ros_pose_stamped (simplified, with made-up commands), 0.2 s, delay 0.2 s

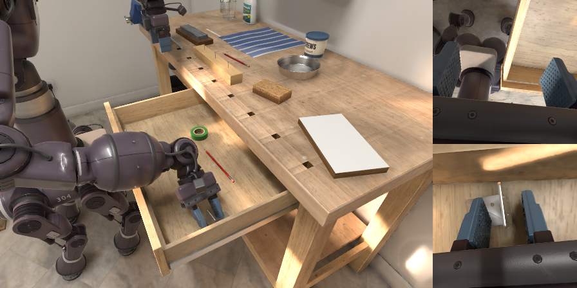R 408 -674 34, 10 -71 -70, -99 -13 -1, 38. L 509 -78 261, 0 0 -100, 0 -100 0, 94. Camera 264 -1020 587, 33 69 -65, 89 -45 -2
right_pose: {position: {x: 0.4077, y: -0.6740, z: 0.0338}, orientation: {x: 0.691, y: -0.611, z: 0.294, w: 0.251}}
right_gripper: {position: 0.0382}
left_pose: {position: {x: 0.5090, y: -0.0778, z: 0.2611}, orientation: {x: -1.000, y: -0.001, z: 0.000, w: 0.000}}
left_gripper: {position: 0.0940}

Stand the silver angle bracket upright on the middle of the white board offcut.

right_pose: {position: {x: 0.4082, y: -0.6775, z: 0.0288}, orientation: {x: 0.691, y: -0.611, z: 0.294, w: 0.251}}
right_gripper: {position: 0.0002}
left_pose: {position: {x: 0.5091, y: -0.0776, z: 0.2611}, orientation: {x: -1.000, y: -0.001, z: 0.000, w: 0.000}}
